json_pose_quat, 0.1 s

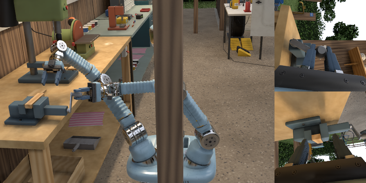R 214 -608 1033, 79 1 -62, -1 100 0, 62. L 340 -421 1019, 74 -66 15, -19 0 98, 26. Camera 1903 157 1636, -92 -17 -35, -16 99 -4
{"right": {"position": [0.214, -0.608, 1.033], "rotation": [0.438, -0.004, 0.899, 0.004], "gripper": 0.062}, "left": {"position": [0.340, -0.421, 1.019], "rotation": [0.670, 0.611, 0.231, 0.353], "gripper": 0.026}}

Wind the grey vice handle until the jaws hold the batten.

{"right": {"position": [0.213, -0.607, 1.033]}, "left": {"position": [0.311, -0.423, 0.975], "rotation": [0.667, 0.617, 0.234, 0.346], "gripper": 0.000}}
